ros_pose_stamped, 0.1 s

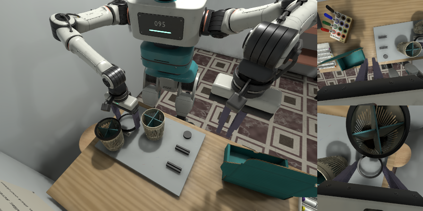R 468 -49 47, 0 0 -100, -17 -99 0, 97. L 524 326 258, 0 0 -100, -17 -99 0, 16. Base. Camera 814 247 664, -59 -24 -77, -34 94 -3
right_pose: {position: {x: 0.4678, y: -0.0493, z: 0.0472}, orientation: {x: -0.996, y: 0.085, z: 0.000, w: 0.002}}
right_gripper: {position: 0.0972}
left_pose: {position: {x: 0.5244, y: 0.3265, z: 0.2580}, orientation: {x: -0.996, y: 0.084, z: -0.001, w: 0.000}}
left_gripper: {position: 0.0161}
base: {forward: 0.0000, left: 0.0000, turn_left: 0.000}

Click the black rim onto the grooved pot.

right_pose: {position: {x: 0.4678, y: -0.0493, z: 0.0942}, orientation: {x: -0.996, y: 0.085, z: 0.000, w: 0.001}}
right_gripper: {position: 0.0800}
left_pose: {position: {x: 0.5241, y: 0.3265, z: 0.2583}, orientation: {x: -0.996, y: 0.084, z: 0.000, w: 0.001}}
base: {forward: -0.0002, left: 0.0000, turn_left: 0.000}
